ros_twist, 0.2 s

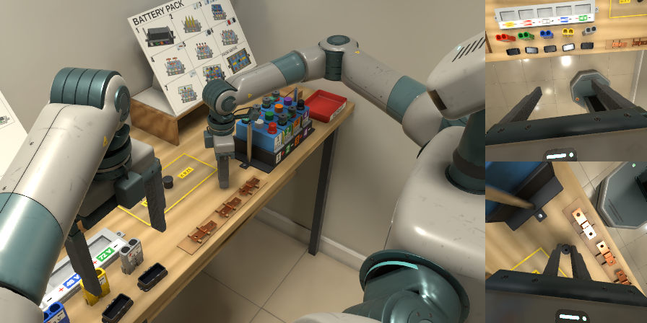R 605 -188 18, 0 0 -100, -66 75 0, 24. L 451 288 292, 0 0 -100, 0 -100 0, 128. Base. Camera 81 565 803, 41 -67 -62, -85 -53 0

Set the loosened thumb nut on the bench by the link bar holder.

right_twist: {linear: {x: -0.001, y: 0.003, z: 0.000}, angular: {x: 0.00, y: 0.00, z: 0.00}}
right_gripper: {position: 0.036}
left_twist: {linear: {x: 0.000, y: 0.000, z: 0.000}, angular: {x: 0.00, y: 0.00, z: 0.00}}
left_gripper: {position: 0.128}
cmd_vel: {linear: {x: 0.000, y: 0.000}, angular: {z: 0.00}}
